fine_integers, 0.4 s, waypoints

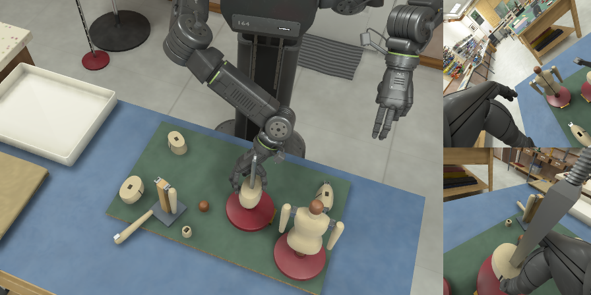R 559 43 135, 31 26 -91, 16 -96 -21, 55, tips 13 8 105, 19 77 107, 5 74 105, -8 36 47, -18 35 42. L 486 295 397, 0 0 -100, -100 0 0, 81, tips 13 11 103, 20 -89 104, 6 -90 105, -8 -33 56, -18 -33 50. Base. Camera 1163 92 1149, -57 -12 -81, -20 98 0
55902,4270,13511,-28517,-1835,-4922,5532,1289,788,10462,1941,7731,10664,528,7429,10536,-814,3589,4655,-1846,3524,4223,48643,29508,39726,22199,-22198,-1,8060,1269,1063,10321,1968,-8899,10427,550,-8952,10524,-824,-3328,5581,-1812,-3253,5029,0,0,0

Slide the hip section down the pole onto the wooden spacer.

55686,1159,16501,-28319,-4092,-4644,6359,1299,264,10459,1943,8297,10608,537,7969,10527,-820,3603,4634,-1821,3526,4222,48687,29512,39701,22195,-22193,-13,8060,1265,1035,10330,1925,-8905,10425,557,-8954,10525,-829,-3332,5562,-1800,-3252,5022,-23,-16,-1
